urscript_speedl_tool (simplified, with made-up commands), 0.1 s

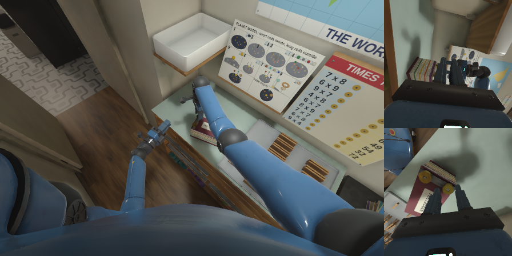R 40 727 537, 0 100 -1, -30 1 95, 36. L -133 718 470, 56 0 83, -1 -100 0, 13. Base. Camera 857, 0 85 52, 100 0 0

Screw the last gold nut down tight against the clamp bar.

right: speedl(in_tool([-0.025, -0.014, -0.167, 0.14, 0.04, 0.08]), a=5)
right: rq_move(120)
left: speedl(in_tool([0.000, 0.000, 0.000, 0.00, 0.00, 0.00]), a=5)
left: rq_move(219)
set_base([0.000, 0.000, 0.00])
